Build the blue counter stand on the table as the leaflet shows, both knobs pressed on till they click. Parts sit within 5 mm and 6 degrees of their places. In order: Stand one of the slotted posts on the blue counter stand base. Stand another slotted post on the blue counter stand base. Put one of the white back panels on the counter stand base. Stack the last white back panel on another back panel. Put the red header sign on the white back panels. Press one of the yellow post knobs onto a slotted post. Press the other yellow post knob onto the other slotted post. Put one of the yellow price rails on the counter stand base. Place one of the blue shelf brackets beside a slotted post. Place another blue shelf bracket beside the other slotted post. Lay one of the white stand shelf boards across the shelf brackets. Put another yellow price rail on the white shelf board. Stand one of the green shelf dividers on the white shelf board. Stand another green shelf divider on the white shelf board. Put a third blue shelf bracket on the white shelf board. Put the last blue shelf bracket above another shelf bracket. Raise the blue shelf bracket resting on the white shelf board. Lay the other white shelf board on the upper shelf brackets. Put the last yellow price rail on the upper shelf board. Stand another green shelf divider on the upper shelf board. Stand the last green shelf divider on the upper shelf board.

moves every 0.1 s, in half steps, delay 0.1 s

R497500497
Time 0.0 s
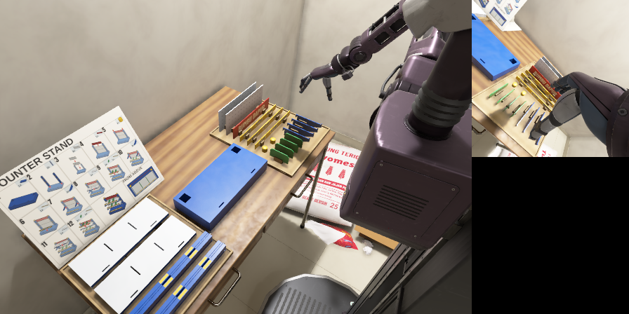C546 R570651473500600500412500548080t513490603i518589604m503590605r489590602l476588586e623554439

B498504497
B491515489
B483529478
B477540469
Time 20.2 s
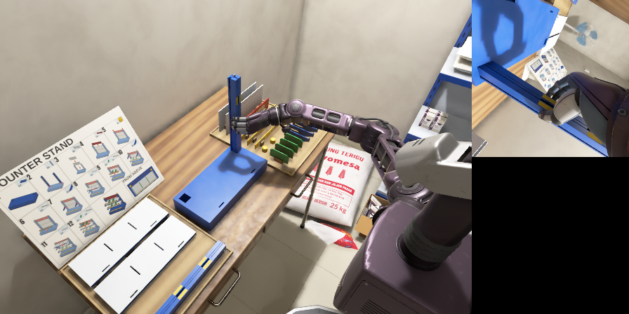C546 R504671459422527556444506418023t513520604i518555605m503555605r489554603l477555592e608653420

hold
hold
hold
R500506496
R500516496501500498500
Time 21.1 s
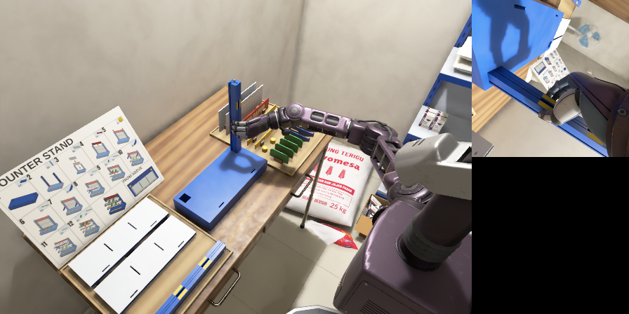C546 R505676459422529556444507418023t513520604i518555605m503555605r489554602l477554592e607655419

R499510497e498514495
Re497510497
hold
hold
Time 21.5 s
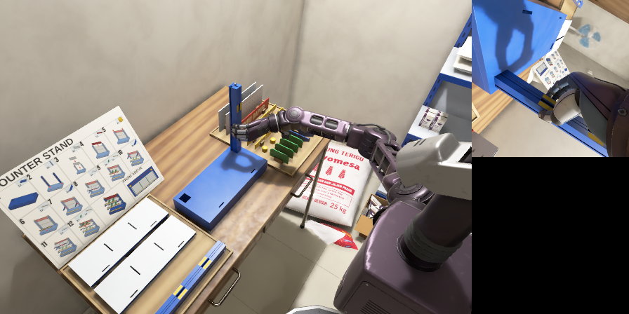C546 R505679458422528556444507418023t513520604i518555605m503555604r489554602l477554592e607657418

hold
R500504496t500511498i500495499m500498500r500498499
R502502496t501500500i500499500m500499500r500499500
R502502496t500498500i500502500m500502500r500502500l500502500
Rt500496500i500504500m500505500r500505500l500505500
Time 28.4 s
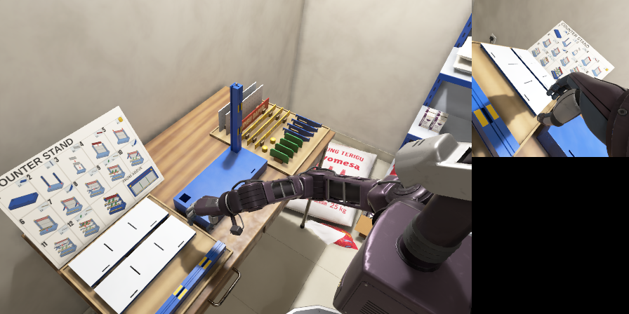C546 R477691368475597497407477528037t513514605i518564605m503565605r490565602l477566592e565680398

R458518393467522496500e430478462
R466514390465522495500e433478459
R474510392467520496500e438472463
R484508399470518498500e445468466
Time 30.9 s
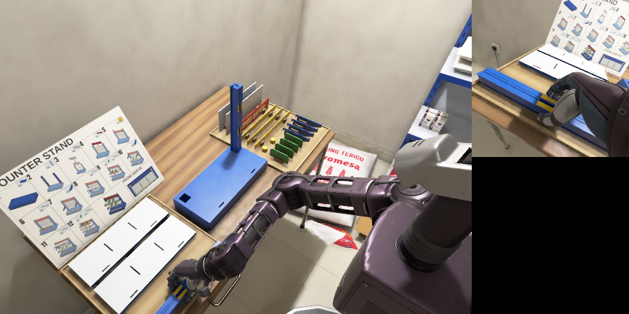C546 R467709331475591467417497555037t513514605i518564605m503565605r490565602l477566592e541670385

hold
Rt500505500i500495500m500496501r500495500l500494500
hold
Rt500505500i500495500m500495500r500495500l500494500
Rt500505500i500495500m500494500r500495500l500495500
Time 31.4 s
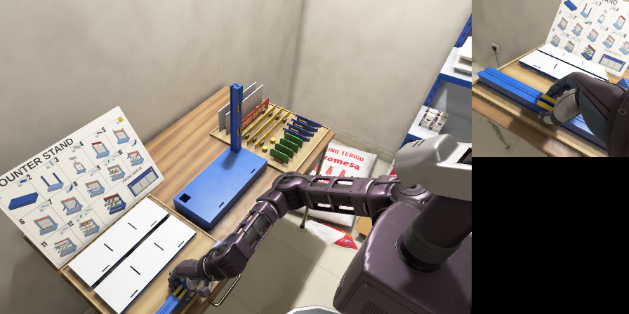C546 R467709331475591467417497555030t513518605i518560605m503561606r490561602l477561592e542670385

Rt500500499i500495500m500494500r500495500l500495500
Rt500499500i500495500m500495500r500495500l500495500
Rt500502500i500499500m500499500r500494500l500495500
Rt501512498i500497499m500499499
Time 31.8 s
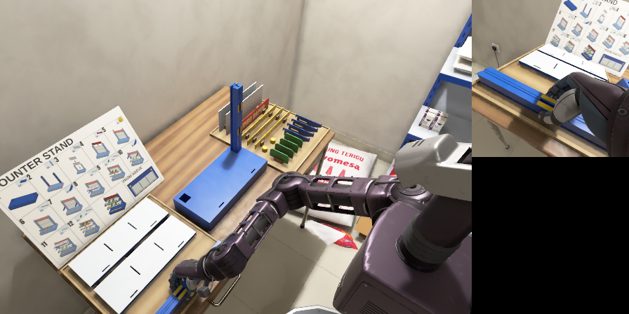C546 R467709331475591467417497555026t513517605i518556606m503556606r490556602l477556592e542670385

Rt502521495i499494498m500497498r500498499
Rt502525492i499491497m501495498r500496499
Rt502523493r500496498
Ri500489497m500494498l501498500
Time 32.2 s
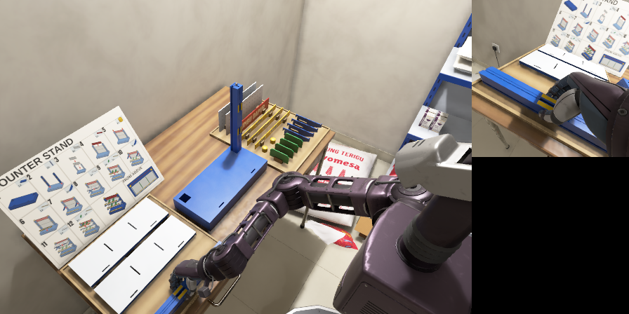C546 R467709331475591467417497555023t513520604i517556605m503556605r490554603l477553592e542670385

Rt501522493m500494498
hold
Rr500497499
hold
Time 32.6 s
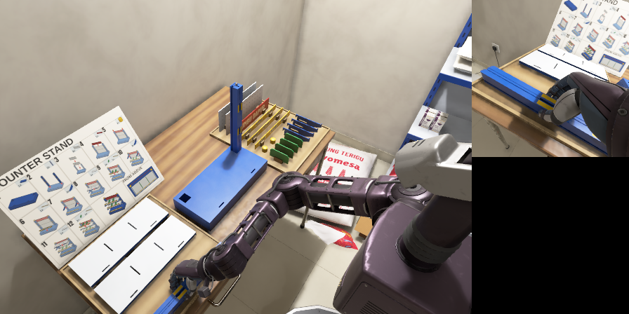C546 R467709331475591467417497555022t513520605i518556605m503555605r489554602l477553592e542670385

R501492498
R501484498
R501472498
R500466500
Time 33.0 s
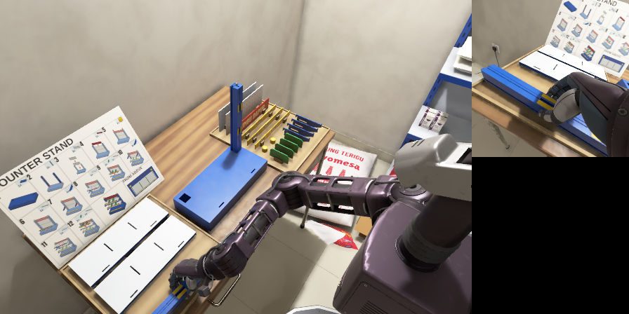C546 R467707331475591467417497555022t514520605i518556605m503555605r489554602l477553592e541670385

R498466505504496500500
R495472511509490500500
R490472522513484499500t499522493r501497499l500498500
R488470532519478497500
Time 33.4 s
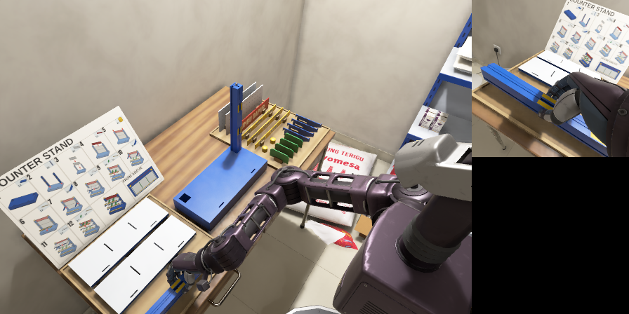C546 R466702333476592469414495552022t514520605i518556605m503555605r489554602l477552592e540666387

R485464539523472497500e494444528
R484464541523470497500e496440529
R483464543523470497500
R482466545526470496500
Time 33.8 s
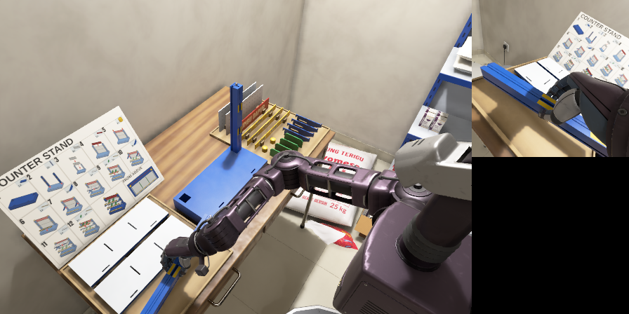C546 R463695341483596480406491533022t513520605i518556605m503555605r490554602l477552592e539656392

R482464545526470496500
R483464543525470498500
R484464545525470498500
R485466544526470496500
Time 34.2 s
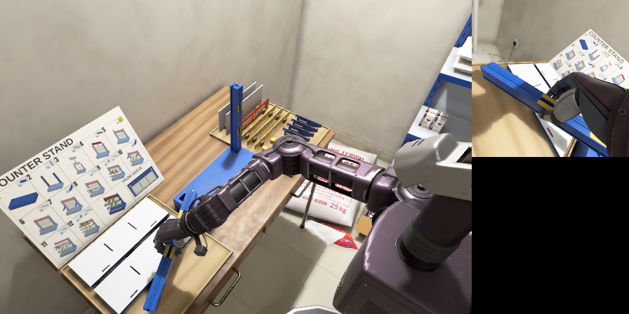C546 R460690350488599492402489513022t513520605i518556605m503555605r490554602l477552592e539646396

R484468545526470496500
R482468545523470497500
R484468545523470497500
R485468544525470498500
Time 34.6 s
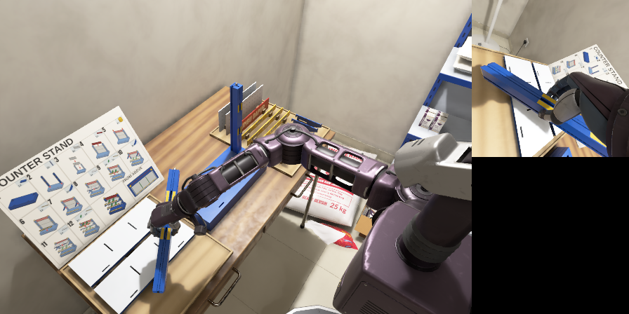C546 R456683361490599508401491488022t513520605i518556605m503555605r490554602l477552592e540638398

R485470544526470496500t498522493
R485470544526470496500
R486472542525470498500
R486474542525468498500e499478497
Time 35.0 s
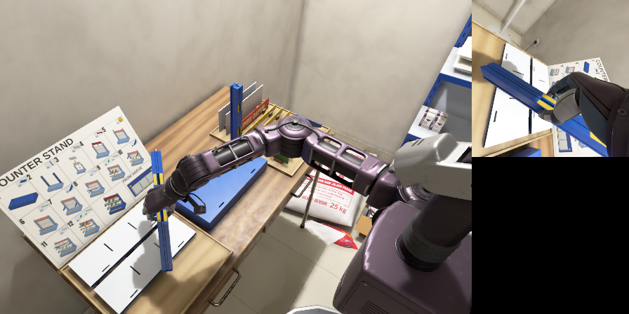C546 R453678370489597521405497468022t513520605i518556605m503555605r490554602l477552592e539632398

R486474542526468496500e495478491
R486476540528470497500e495480491
R487480538525470498500e491490491
R487476538525470498500
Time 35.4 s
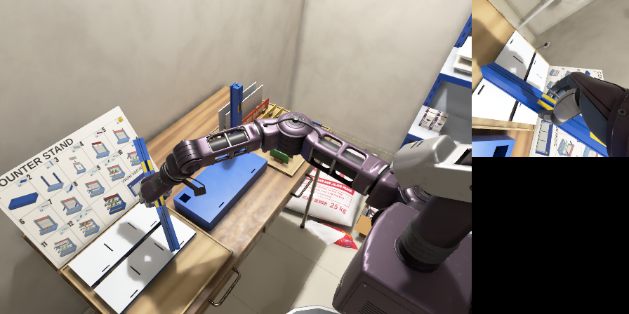C546 R449673380484592537416507447022t513520605i518556605m503555605r490554602l477552592e539628397

R488480536526470496500
R489484534526470496500
R489482534525468498500
R491484533525468498500t497522493m500495499l501499499
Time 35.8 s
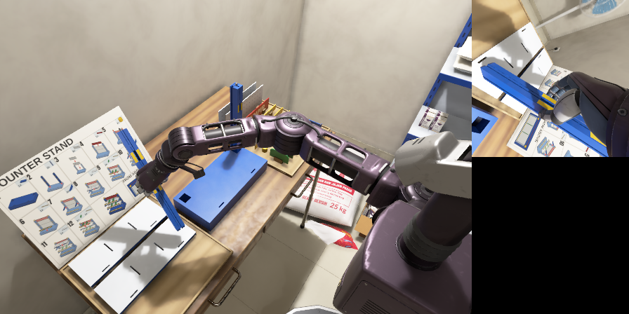C546 R447669389477585548429519432022t513520605i518556605m503555605r490554602l477552592e537627395

R492486532527470499500
R493488530526470496500
R493492525525472498500
R495494522523474497500
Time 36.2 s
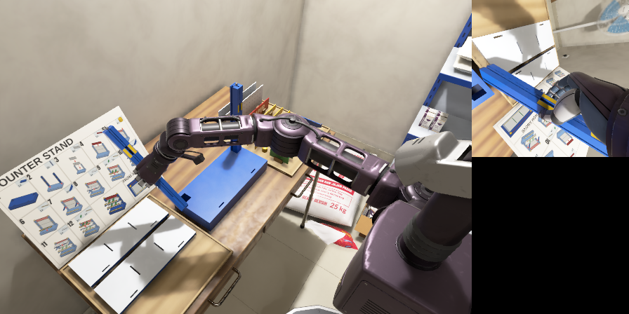C546 R444666396468577556445533423023t513520605i518556605m503555606r490554602l477553592e535626393

R498496514518480499500
R501498507512486499500
R505504504
R506508501
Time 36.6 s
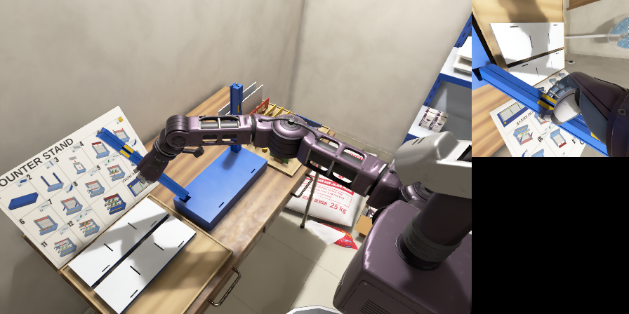C546 R444666399461571559456542421023t513520605i518556605m503555606r490554602l477553592e535626392

R507508499
R506504496
R503502497
hold
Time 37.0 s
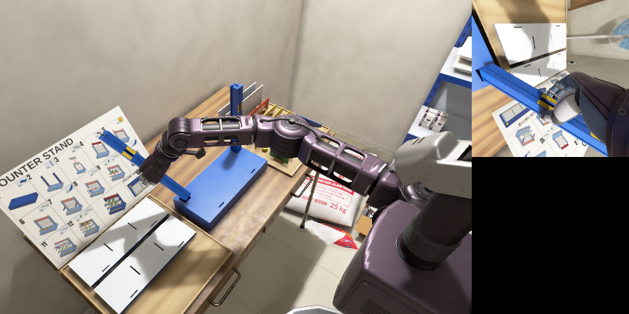C546 R445668399461571559456542421023t513520605i518556605m503555606r490554602l477553592e536627394

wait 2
Rm500494498r500497499l499498500
R502496496
hold
R502496496
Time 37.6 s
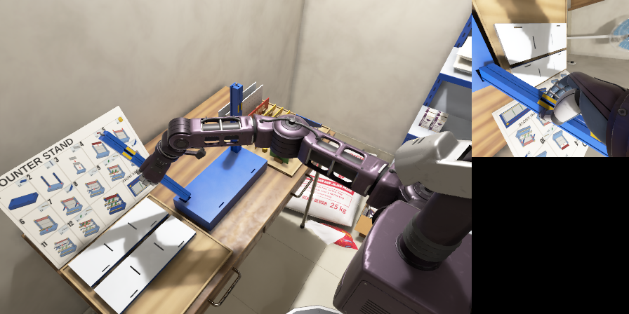C546 R445668399461571559456542421022t512520605i518556605m503555606r490554602l476553592e536628394

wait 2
R503498497504492502500
R504502500508486501500
R506506501
R507508499
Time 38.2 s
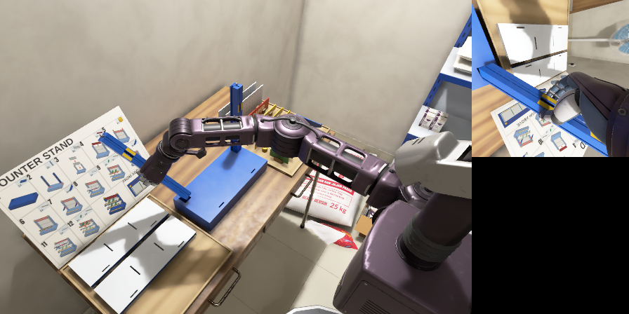C546 R445669399458569559460544420022t512520605i518556605m503555606r490554602l476553592e536628395

R506508496499500502500
R506506496499500506500i500489497l501497499
R505504498498500514500
R506500501497500521500
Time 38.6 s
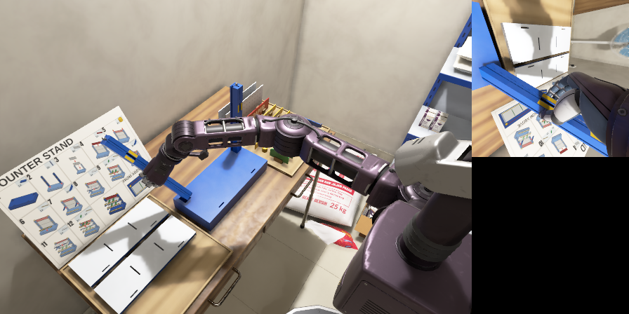C546 R446671399456568559460544419022t512520605i518556605m503555606r490554602l476553592e538629397

R509498500497500525500e536504536
R515496500496500529500
R528494502494500532500
R540492503495500535500
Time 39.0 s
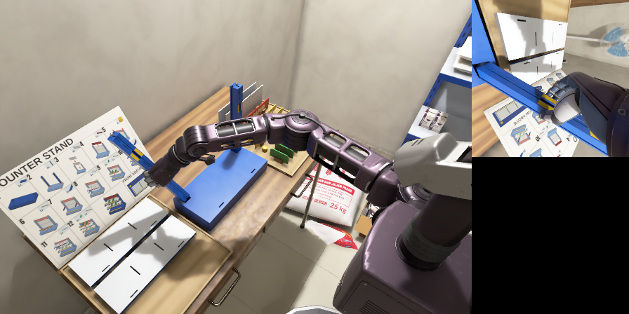C546 R447671400445561557453535419022t512520605i518556605m503555606r490555602l476553592e545631404

R547494504495498535500
R545496503495498535500
R543498502494500532500
R540502503495500531500
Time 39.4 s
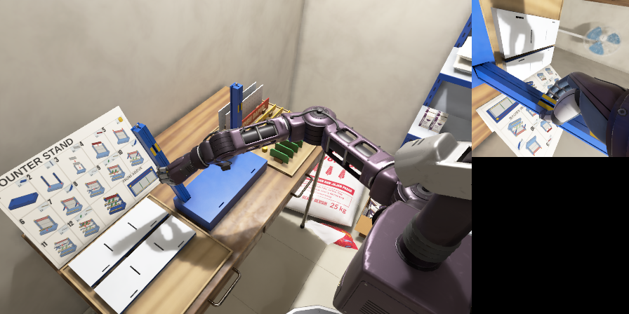C546 R454669401433550555448521417022t512520605i518555605m503555606r490555602l476553592e560637414

R536504503497500525500
R530506502498500519500
R518506499
R509506500500500500500
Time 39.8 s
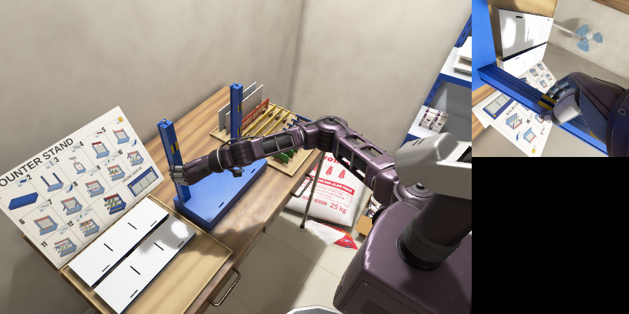C546 R463670402424537554445507417022t512520605i518555605m503555606r490555602l476553592e571647417

R503502497502500496500
hold
hold
hold
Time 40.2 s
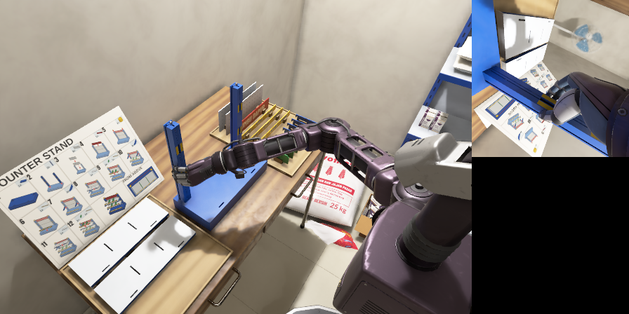C546 R464671402424537554445508417023t512520605i518556605m503555606r490554602l477552592e572648418

R499506497501500498500
R499516497
R499526497501500498500
R501530498501500498500
R502528496
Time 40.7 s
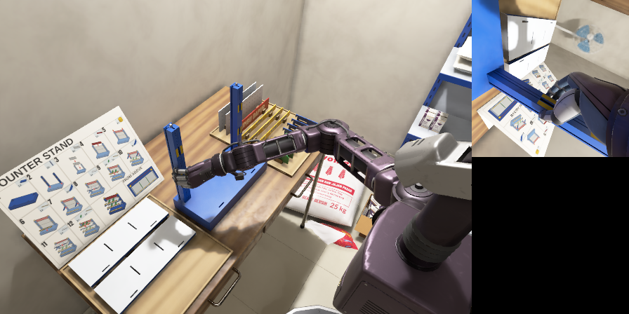C546 R463674402425538554445508417023t512520605i518556605m503555606r490554602l477552591e572650417

R502520496
R502510496
hold
R501502498
